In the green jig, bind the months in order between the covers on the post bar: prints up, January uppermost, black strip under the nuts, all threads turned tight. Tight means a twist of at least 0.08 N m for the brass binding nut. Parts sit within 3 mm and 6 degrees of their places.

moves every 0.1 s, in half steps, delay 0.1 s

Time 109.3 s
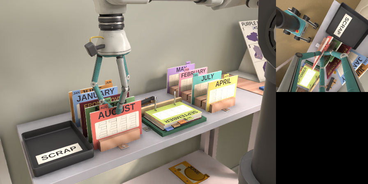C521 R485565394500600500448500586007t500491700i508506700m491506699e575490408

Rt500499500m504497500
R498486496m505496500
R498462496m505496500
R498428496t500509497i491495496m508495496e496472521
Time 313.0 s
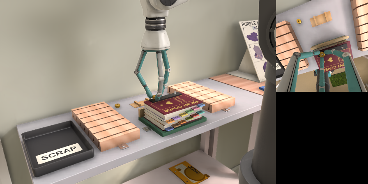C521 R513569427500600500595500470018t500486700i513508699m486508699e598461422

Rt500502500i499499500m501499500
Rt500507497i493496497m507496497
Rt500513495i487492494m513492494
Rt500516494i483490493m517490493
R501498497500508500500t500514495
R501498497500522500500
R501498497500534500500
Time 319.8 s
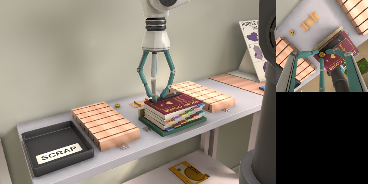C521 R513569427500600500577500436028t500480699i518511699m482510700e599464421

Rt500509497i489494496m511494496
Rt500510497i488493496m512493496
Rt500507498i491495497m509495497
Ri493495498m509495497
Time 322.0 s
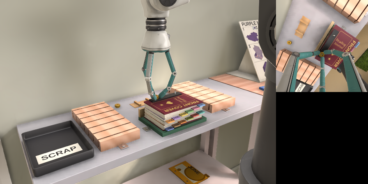C521 R513570427500600500553500416014t500486698i513505698m490508698e599465421

R499498498500514500500t500518493i474492489m520481489
R499498498500528500500t500522491i469489486m525478486
R499498498502540499500t500523491i468489485m525478485
R501496497502544499500i467489485m525477485
R501496497500546500500i466491485m524475485
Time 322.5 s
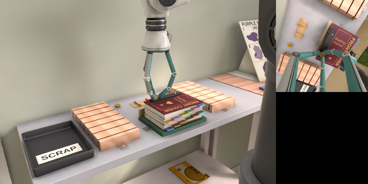C521 R513570427500600500543500410014t500487697i513504698m491509698e600466420

R498496496500542500500t500517494i476492490m520483490
R498496496500530500500t500506498i492499498m507493497
Rt500499500i501502500m499499500
Rt500499500i502503500m498499500
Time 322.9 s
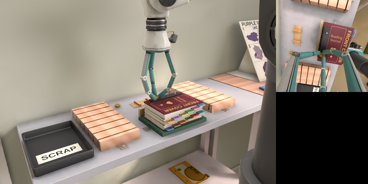C521 R514570427500600500520500402014t500487697i512502697m492512698e600468419

Rt500498500i501503500m497499500
Rt500498500i502503500
Rt500495500i504504500m493502500
Rt500493501i505505501m492502501
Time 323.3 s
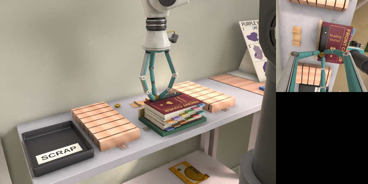C521 R513569427500600500518500402019t500483698i515505698m489511698e600468419

Ri504505501m492501501
Rt500497501i503503501
Rt500499501i502502501
Rt500499501
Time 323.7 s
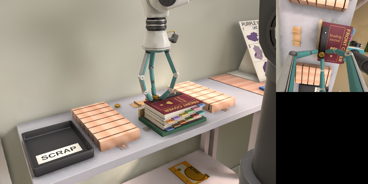C521 R513569427500600500518500402035t500476699i521511699m480513699e600468419

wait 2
R499490498
R497482499500502500500
R485472507500508500500
R472470517500514500500t500503500i498499500m501498500
R448476536500524500500t500504499i496498499m503497499
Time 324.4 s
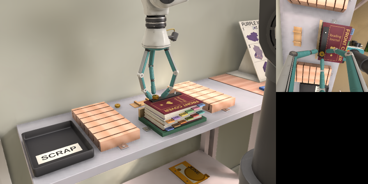C521 R513567427500600500517500401035t500476700i521512699m480513699e600467420

R429486552500534500500t500508498i490495498m509494498
R414498563500542500500t500501500i499500500m500500501
R408508568502546499500t500504499i495498499m504498499
R409520567502548499500t500497501i504502501m496502501e394514493
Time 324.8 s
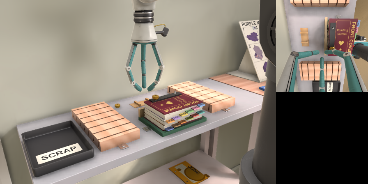C521 R503565435500600499500499400022t500482698i514508698m485508698e590468421

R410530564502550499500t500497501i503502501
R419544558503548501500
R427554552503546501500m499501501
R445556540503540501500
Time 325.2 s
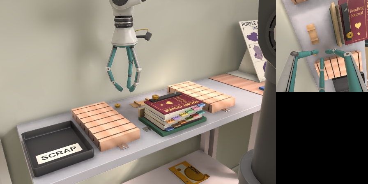C521 R488570447500600499472499404029t500479700i518511699m482510699e571471419

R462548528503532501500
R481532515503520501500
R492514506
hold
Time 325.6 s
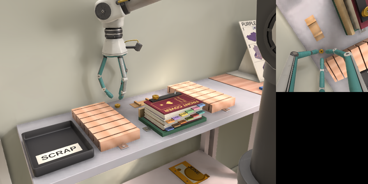C521 R480578453500600500453500412030t500479700i518511699m482511700e558475414

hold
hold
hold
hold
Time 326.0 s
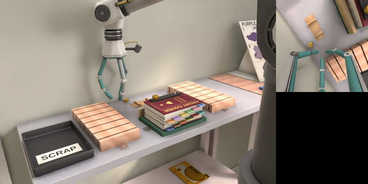C521 R480579454500600500452500412030t500479700i518511699m482511700e558475413

hold
R509502511508500499500
R518506525516500497500
R527510541524500494500
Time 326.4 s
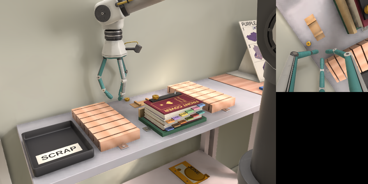C521 R480579454500600501452501412030t500479700i518511699m482511700e558475413

R529512546528500494500
R526518543525500493500
R520524530520500495500
R512528517512500497500
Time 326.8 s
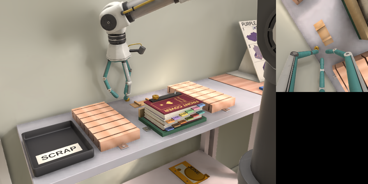C521 R485582462504599515452515413030t500479700i518511699m482511700e560477413

R505526506
R500518500
hold
hold
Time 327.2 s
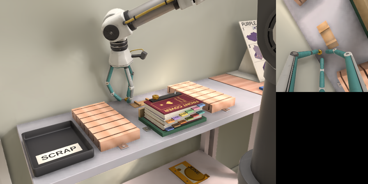C521 R487586465505598520453520414030t500479700i518511699m482511700e559479412

Rt500503500i498499500m503498500
Rt500502499m503498499
R501502497t500507498i493495498m508495497
Rt500509498i490494497m510494497
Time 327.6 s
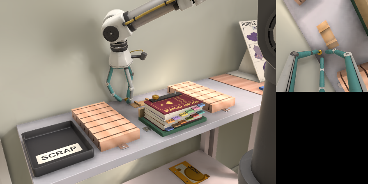C521 R487587465505598520453520414027t500479699i517510699m484509699e558479411

Rt500508498
Rt500507499i494497499m505497499
Rt500498502i506504503m493504503
R499500494498500501500t500497502i508505503m491505503
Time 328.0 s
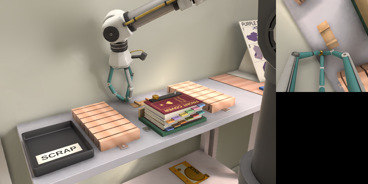C521 R487587465505598520453520414009t500485698i508505697m492505697e558479411

R498502490495500502500t500497502i508504503m491505503
R497502484490500502500i502501501m498501501
R497502479486500502500t500499501
R496504476482500504500i499499499m502499499
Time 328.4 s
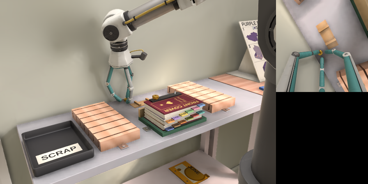C521 R486586464504598518453518414025t500482700i516509700m483510700e559479411

R496506471480500505500t500503500
R496508471480500505500
R496510471480500505500t500505499
R497512473482500504500t500506499
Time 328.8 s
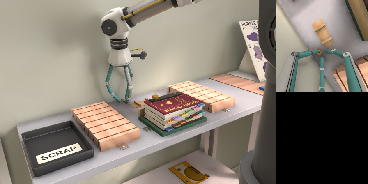C521 R485586461502600510452509413024t500479701i515508699m485508699e558478412

R498512477484500503500t500503499i498499500m502499500
R499514483t500501500i496498500m504498500
R502516490
Rt500498501i496498500m504498500
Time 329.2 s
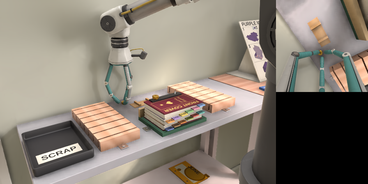C521 R485586458500600502452502412018t500483698i513507699m487508699e557478411

Ri496498500m504498500
Rt500499500
R501500497i496498500m504498500
Ri496498500m504497500
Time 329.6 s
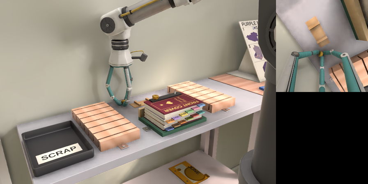C521 R485588457500600500452500412013t500481699i509505699m491505699e556479411

hold
R501494497i496498500m504497500
R502482499i496498500e504488509
R505468498500496500500t500502499i498499499m503498499e517480519
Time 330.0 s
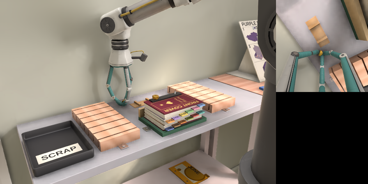C521 R485588457500600500452500412009t500481699i505503700m494503700e557478411

R508452494500488500500t500507498i493496496m507496496
R517444490500478500500i494497497
R525444487500466500500m506496497
R532448483500458500500
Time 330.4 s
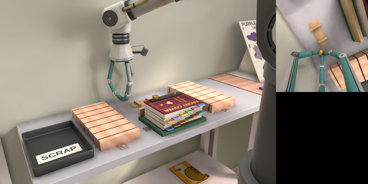C521 R486582457500600500457500410005t500482699i504502699m496503699e561475414

R534450483500452500500i494496498
R536452482500450500500m507496497
R539456480499448498500i493496497
R543464479499450498500t500506499
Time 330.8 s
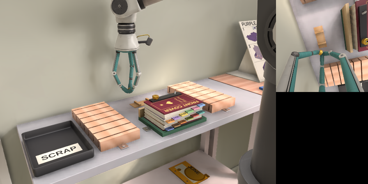C521 R492573455500600501482500402005t500483699i504502699m496503699e572471419

R547468477500450500500
R550472475500450500500
R552472474500450500500
R552474474499450498500t500504499i495497498m505496498
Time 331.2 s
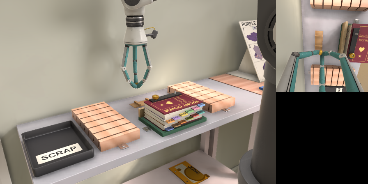C521 R499568451500600501511501401005t500483699i504502699m496503698e582467421

R552476474497450499500
R552478474497450499500e557472505
R554480474500450500500
R554484474500450500500
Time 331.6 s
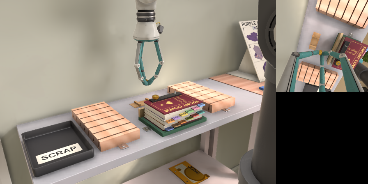C521 R508565447500600500540500408005t500483699i504502699m496503699e592464422

R556494473500450500500
R554498474499450498500
R556502473499450498500
R553504472500450500500
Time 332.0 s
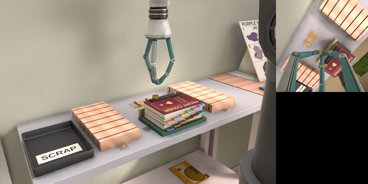C521 R517563443500600500565500424005t500483699i505502699m496503699e602460422

R554504474498450501500
R550504475498454501500
R543502479500462500500
R528500483500472500500
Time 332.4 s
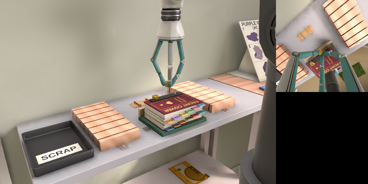C521 R527564439500600500584500445005t500483699i505502699m496503699e610458420

R515498489
hold
hold
hold
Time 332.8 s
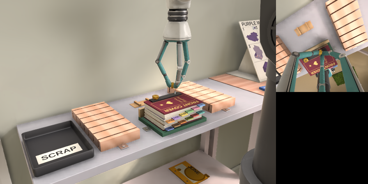C521 R530564437500600500590500456005t500483699i505502699m496503699e614458420

R493498514
R484502533
R474508555
R470518564i494497497
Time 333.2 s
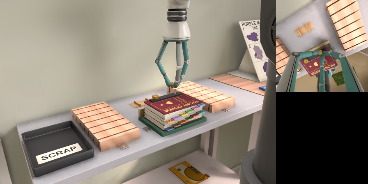C521 R529565440500600500590500456005t500483699i505502699m496503699e612458420

R470534566
R472548561e443522506
R477562552e444526503
R483568540
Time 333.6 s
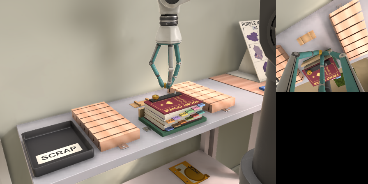C521 R525570451500600499590500456005t500483699i505502699m496503699e604460422

R488568527
R491562515
R494548507
R496536502
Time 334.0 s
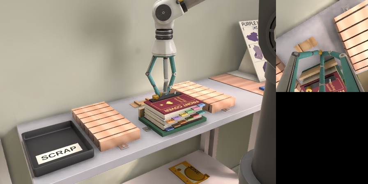C521 R522581457500600499590500456005t500483699i505502699m496503699e596466421

R499524498
R501516497t500503499i496498499m504497499
Rt500501500i498499500m502499500
Rt500499500i500501500m500500499
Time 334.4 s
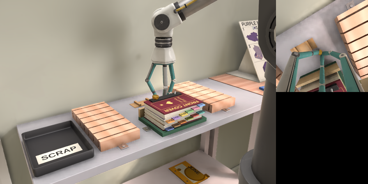C521 R522587457500600499590500456006t500483699i505502699m496503699e593469420

R499500498t500498500i501500499m499500499
Rt500498500i502501499m499501499
Rt500497500i503501500m498501500
Rt500495500i507504500m493503500
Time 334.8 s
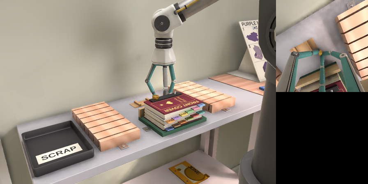C521 R522588457500600499590500456009t500481699i506503698m495504698e593469420

Rt500491500i513508501m486507501
Rt500494500
Rt500498500
Rt500502500
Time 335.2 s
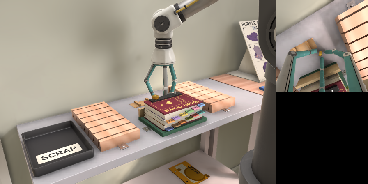C521 R522588457500600499590500456033t500472699i518510699m483510699e593469420

Rt500504500i501501500m499501500
hold
hold
hold
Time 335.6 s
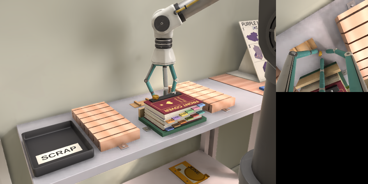C521 R522588457500600499590500456034t500476699i520512699m480512699e593469420

R499494494502510499500
R498490490502520499500
R496488486500530500500
R495486485500536500500
R495486485500536500500
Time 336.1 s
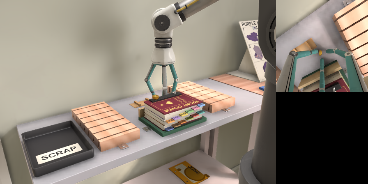C521 R522587456500600500585500448034t500476699i520512699m480512699e594469420

R496488486500530500500
R500492491500520500500
R506494493
R511496495
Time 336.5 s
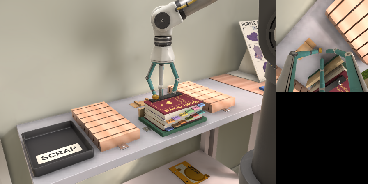C521 R521585455500600500575500434034t500476699i520512699m480512699e595469420

R511496495
R513498494
R511496495
R510492498500506500500
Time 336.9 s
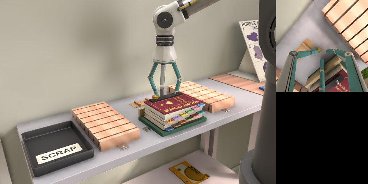C521 R523585454500600500574500432034t500476699i520512699m480512699e597469420

R506486504500512500500
R502484510500524500500
R499486513500534500500
R498488514500538500500
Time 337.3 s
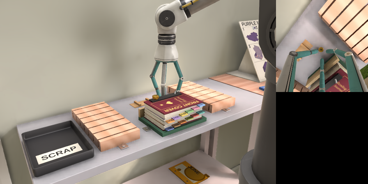C521 R524584455500600500569500428034t500476699i520512699m480512699e598468420

R497490512500536500500
R497492508502524499500
hold
hold
